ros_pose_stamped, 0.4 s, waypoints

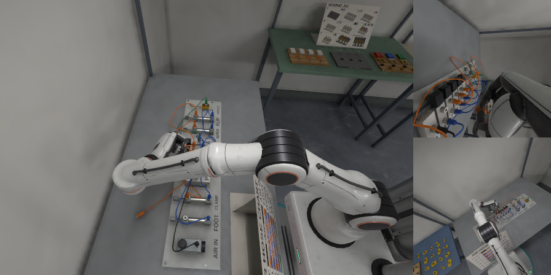R 582 -240 172, -75 -24 -62, 23 -97 9, 0, tips 26 50 154, 27 77 157, 9 64 89, -15 61 79, -31 59 72. Base. Camera 539 211 903, -3 -60 -80, -100 -2 6
pose: {position: {x: 0.5822, y: -0.2399, z: 0.1723}, orientation: {x: 0.895, y: 0.086, z: -0.428, w: 0.091}}
gripper: {position: 0.0000}
thumb: {thumb_x: 0.0255, thumb_y: 0.0503, thumb_z: 0.1544}
index: {index_x: 0.0270, index_y: 0.0773, index_z: 0.1569}
middle: {middle_x: 0.0091, middle_y: 0.0643, middle_z: 0.0888}
ring: {ring_x: -0.0147, ring_y: 0.0610, ring_z: 0.0791}
little: {little_x: -0.0315, little_y: 0.0593, little_z: 0.0721}
base: {forward: 0.0000, left: 0.0000, turn_left: 0.000}

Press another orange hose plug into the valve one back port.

pose: {position: {x: 0.5619, y: -0.2414, z: 0.1009}, orientation: {x: 0.870, y: 0.095, z: -0.478, w: 0.077}}
gripper: {position: 0.0005}
thumb: {thumb_x: 0.0281, thumb_y: 0.0592, thumb_z: 0.1503}
index: {index_x: 0.0270, index_y: 0.0695, index_z: 0.1530}
middle: {middle_x: 0.0091, middle_y: 0.0644, middle_z: 0.0887}
ring: {ring_x: -0.0143, ring_y: 0.0608, ring_z: 0.0794}
little: {little_x: -0.0303, little_y: 0.0592, little_z: 0.0728}
